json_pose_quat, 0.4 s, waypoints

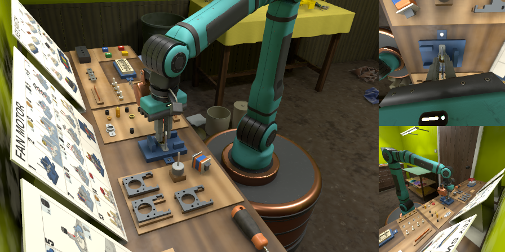R 602 132 45, 0 0 -100, 100 3 0, 14. Camera 964 728 565, -49 -66 -57, -82 56 7
{"arm": {"position": [0.602, 0.132, 0.045], "rotation": [0.000, -0.695, -0.719, 0.001], "gripper": 0.014}}

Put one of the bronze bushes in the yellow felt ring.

{"arm": {"position": [0.603, 0.133, 0.040], "rotation": [0.001, -0.775, -0.632, 0.002], "gripper": 0.009}}
